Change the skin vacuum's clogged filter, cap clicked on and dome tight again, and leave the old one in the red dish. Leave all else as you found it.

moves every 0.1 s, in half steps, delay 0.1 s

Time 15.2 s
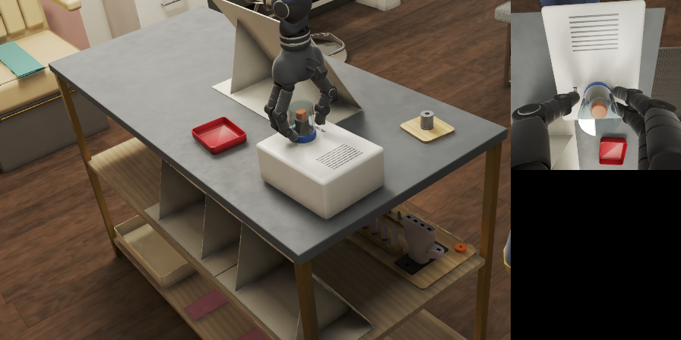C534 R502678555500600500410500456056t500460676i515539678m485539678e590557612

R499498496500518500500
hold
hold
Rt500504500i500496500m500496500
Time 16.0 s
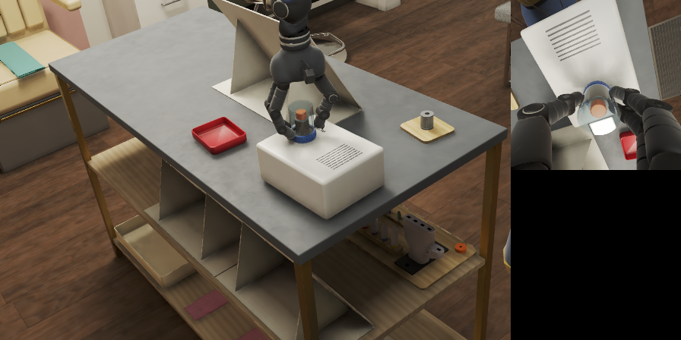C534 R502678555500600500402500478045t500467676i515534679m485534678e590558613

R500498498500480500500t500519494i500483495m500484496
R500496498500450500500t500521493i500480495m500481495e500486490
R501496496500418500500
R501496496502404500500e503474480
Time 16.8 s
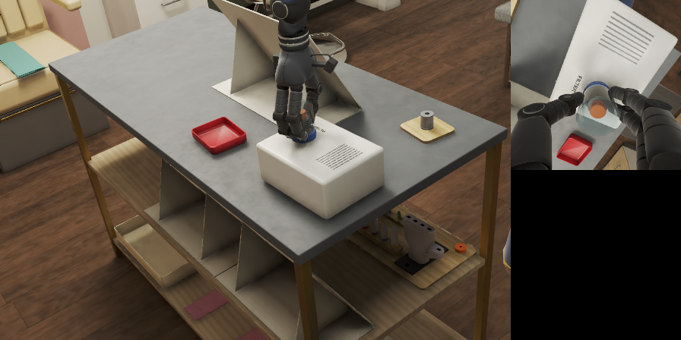C534 R501678556500600500451500413042t500468675i515533678m485532677e591550608

R505496495502402500500
R505496495500402498500e500472473
R505498495500402498500
R505498495500404500500e500472471
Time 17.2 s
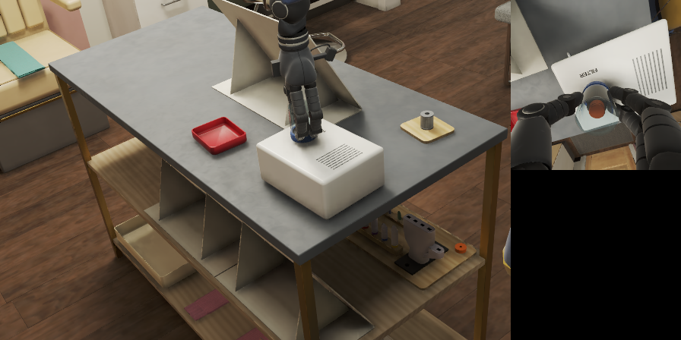C534 R501678555500600500533500406042t500468676i515532678m485531677e591543602

R507498496500404500500t500523493i500484495m500485496
R507498496500402500500
R505498497500400500500e501472467
R505498497500400500500
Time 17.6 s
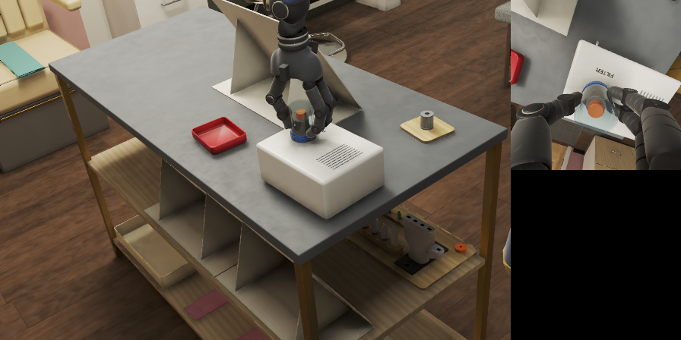C534 R501678555500600500588500452042t500466676i515530678m485530677e592537596

R507498496502400500500
R507498497500398498500e498472463
R505498497500398498500
R505498495500398498500
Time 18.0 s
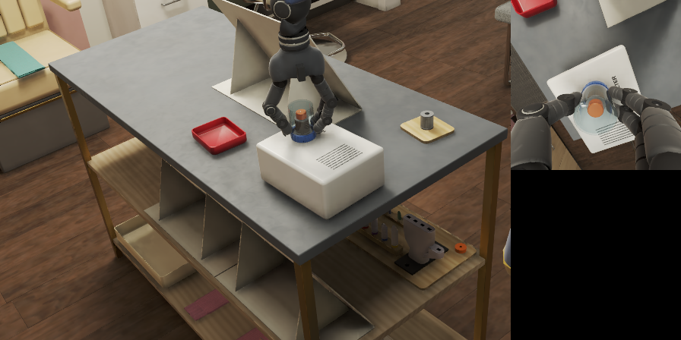C534 R501678555499600500596501527042t500466676i515530678m485530677e592530587

R507498496500398500500e498476456
R507498497500398500500
R507498496502398500500
R507498496502398499500e492478453
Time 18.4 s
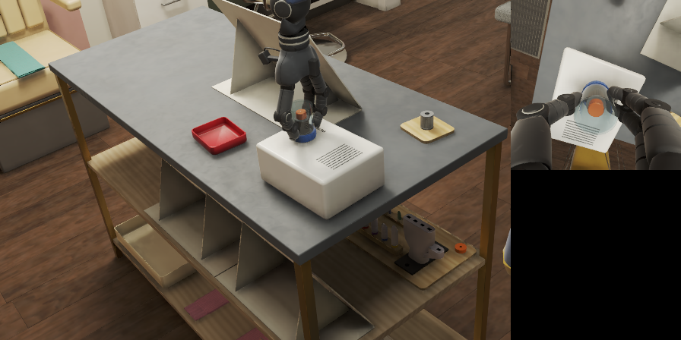C534 R501678555499600499550501587042t500466676i515531678m485530677e593524578

R507498497500398498500
R507498497500398498500e493482451
R507498497500398500500
R507498497500406500500e493484451
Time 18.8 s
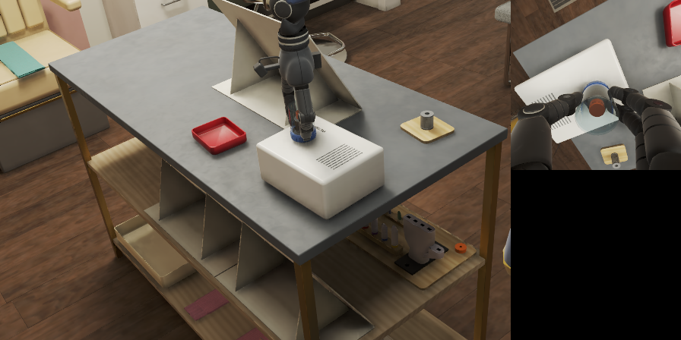C534 R501678555500600499475500597042t500468676i515532678m485531678e592519568

R506500499500442500500
hold
hold
R504500499500500500500
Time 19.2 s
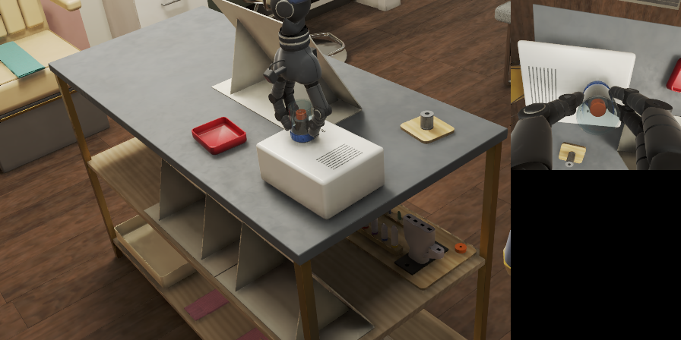C534 R501678555500600499435500576042t500469676i515533678m485532678e591516561

hold
Rt500516495i500486497m500487497
R503498497t500506498i500495499m500495499e495508511
Rt500499500i500501500m500501500e497512522
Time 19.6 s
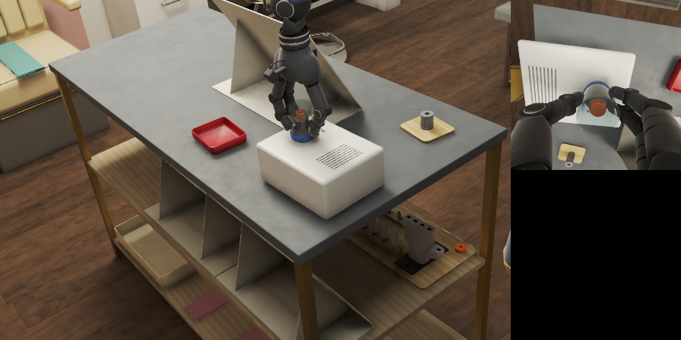C534 R501678555500600499434500576042t500469676i515533678m485532678e591516561

R500498498t500498500i500502500m500502500e498514526
R500498498500510500500t500497500i500503500m500503500e497514530
R500498498500546500500t500496500i500504500m500503500e497518540
R500498498500584498500t500494500i500504500m500503500
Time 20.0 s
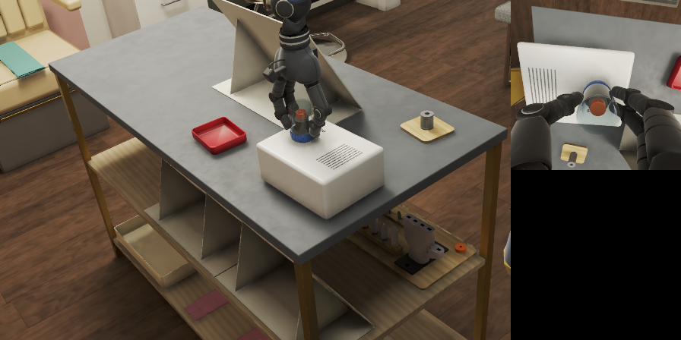C534 R501677555499600499441500580048t500465676i515536678m485536678e592518566

R500498498500600498500i500502500
R499498498500604500500
R499498496502602500500m500501500e498528545
R499498496502600500500
